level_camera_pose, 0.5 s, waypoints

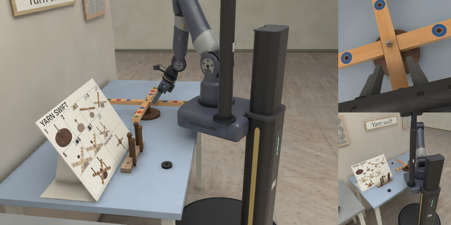R -89 581 1535, -54 84 9, 17 0 99, 46. Base. Camera 670, -1 39 92, 100 4 0
R478645634446584509517500599046 B500500500

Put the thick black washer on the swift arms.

R480627620446584501502500600061 B501500500
